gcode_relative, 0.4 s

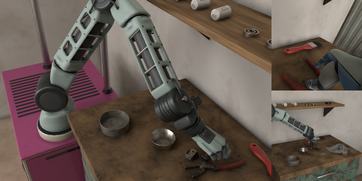R 834 303 41, -1 41 -91, 95 28 12, 22, tips 13 15 105, 13 64 105, 6 36 63, -8 34 55, -18 33 50. Camera 1228 -186 682, -72 37 -58, 46 89 0

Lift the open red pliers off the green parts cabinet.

G91 G1 X-3.0 Y-17.4 Z-0.8 A-10.6 B-7.4 C20.8 S23.1
